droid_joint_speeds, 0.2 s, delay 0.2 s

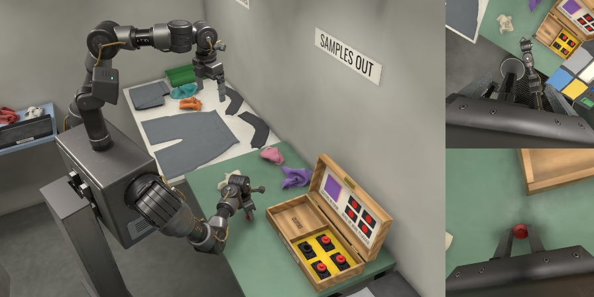R joints 23 -4 -30 73 5 -88 43, 549 -83 25, 17 -6 -98, -32 -95 1, 31. L joints 160 -14 -137 75 -26 81 -161, 455 -37 681, 0 0 -100, 0 -100 0, 110. Torso joints 926. Base. Camera -250 -1035 1376, 47 64 -61, 76 -64 -9

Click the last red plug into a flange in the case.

[0.00, 0.00, 0.00, -0.01, 0.00, 0.00, 0.00, 0.98, 0.00, 0.00, 0.00, 0.00, 0.00, 0.00, 0.00, 0.00, 0.000, 0.000, 0.000, 0.00]
